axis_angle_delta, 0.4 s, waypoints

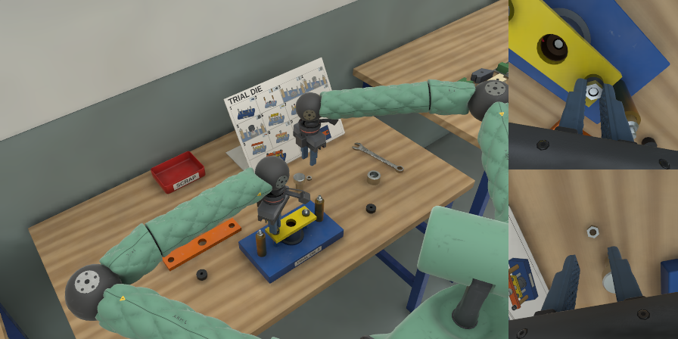R 821 -116 98, 0 0 -100, -98 -18 0, 32. L 596 122 117, 0 0 -100, -64 77 0, 16. Base. Camera -199 480 1147, 68 -27 -68, -42 -91 -7

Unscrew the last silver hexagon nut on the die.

right position: 0.0 0.0 0.0; rotation: -0.88 0.30 0.36 0.4
left position: -0.1 -0.1 0.0; rotation: 0.00 0.00 1.00 50.6; gripper: 0.0
base: 0.0 0.0 0.0
